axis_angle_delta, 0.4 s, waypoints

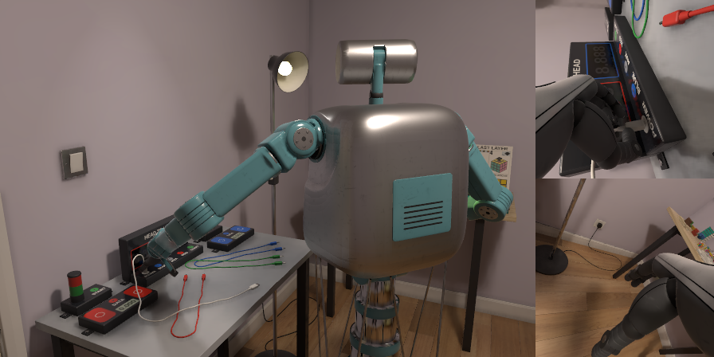R 367 -359 -12, 0 0 -100, 100 0 0, 96, tips 15 -12 123, 21 106 124, 4 106 125. L 444 597 53, 45 57 -68, -83 55 -9, 10, tips 17 -30 106, 18 -65 107, 6 -44 76. Base. Camera -921 712 657, 90 -37 -23, -38 -92 -1

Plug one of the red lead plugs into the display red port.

right position: 0.0 0.0 0.0; thumb: 0.0 0.0 0.0
left position: -2.4 -3.5 2.7; rotation: -0.75 -0.22 0.63 28.0; gripper: 0.9; thumb: 0.0 0.1 0.1; index: 0.0 0.0 0.0; middle: 0.0 0.0 0.0
base: 0.0 0.0 0.0
